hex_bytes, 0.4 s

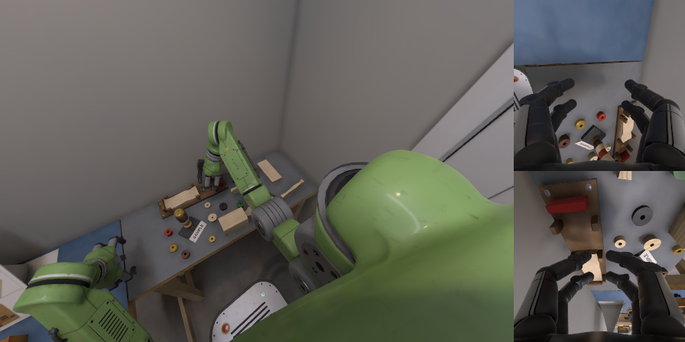R -210 577 411, -38 91 -15, 44 4 -90, 19, tips 18 -18 145, 18 17 144, -18 17 144, -18 -17 144. L -418 578 130, -31 87 38, -44 -48 76, 73, tips 18 45 147, 18 -44 147, -18 -44 147, -18 44 147. Base. Camera 674, 0 77 64, 100 0 0

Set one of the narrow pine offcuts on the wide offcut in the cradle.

C0D90162F8278198FCC7A80077A8388008C08568008D385680072D8568008008008008008006B8800800800800800800800800800800800800800800800
